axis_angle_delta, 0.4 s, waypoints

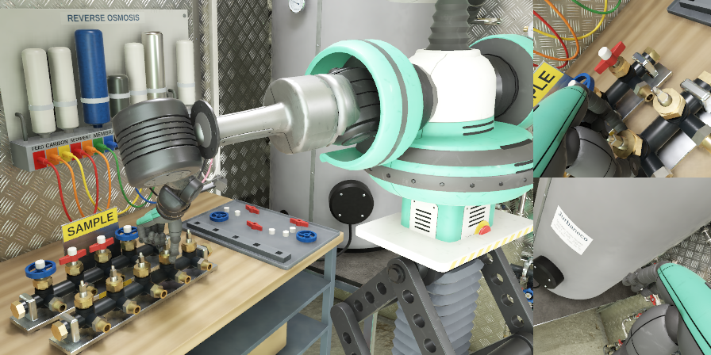R 264 -355 486, -1 0 -100, 88 -48 -1, 96, tips 15 -12 123, 21 106 124, 4 106 125, -13 107 122, -28 104 102. L 412 356 86, 0 0 -100, -100 -9 0, 16, tips 15 -24 124, 15 -66 126, 6 -44 72, -10 -40 65, -21 -39 59. Base. Camera -505 753 597, 77 -56 -32, -58 -81 1

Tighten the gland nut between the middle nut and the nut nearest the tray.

right position: 0.0 0.0 0.0
left position: -0.2 -0.1 -0.3; rotation: 0.00 0.01 -1.00 23.7; gripper: 0.0; thumb: 0.1 -1.9 -0.5; index: 0.3 2.2 -0.7; middle: 0.0 0.0 -0.4; ring: 0.0 0.0 -0.4; little: 0.1 -0.1 -0.4
base: 0.0 0.0 0.0
